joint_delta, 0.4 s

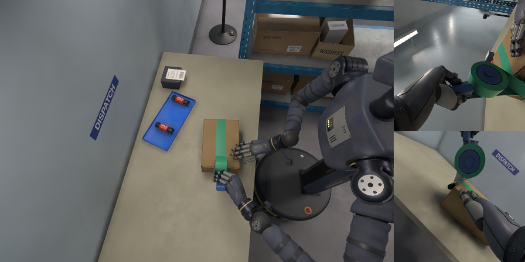R joints 9 15 -63 123 153 82 -127, 385 26 63, 27 6 -96, 94 18 28, 30, tips 55 104 74, 27 144 96, 4 154 101, -17 146 97, -40 123 85. L joints 47 74 -66 117 19 8 15, 540 190 246, 77 -32 -55, -7 82 -57, 16, tips 16 -28 124, 21 -59 124, 4 -60 125, -12 -54 120, -28 -58 109. Torso joints 695. Base. Camera 554 393 1164, 10 -41 -91, -99 -9 -7

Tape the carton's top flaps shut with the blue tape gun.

R502497504496520507492485t500500501i500499502m502489510r499500500l500500500 L626568409467431615624484t510462483i498517493m500509496r500503499l501499500
